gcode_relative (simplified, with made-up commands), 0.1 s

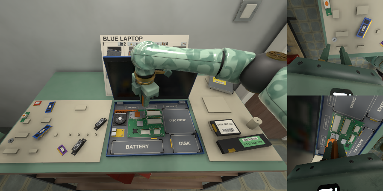R 484 -8 107, 0 1 -100, -86 -51 0, 16. L 364 531 82, 0 0 -100, -30 -95 0, 32. Base. Head -1 47. Camera 152 -1 508, 68 -1 -74, -1 -100 0

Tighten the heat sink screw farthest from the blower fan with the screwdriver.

T1 G91 G1 X0.4 Y0.0 Z0.1 A0.0 B0.0 C11.1 S10.3
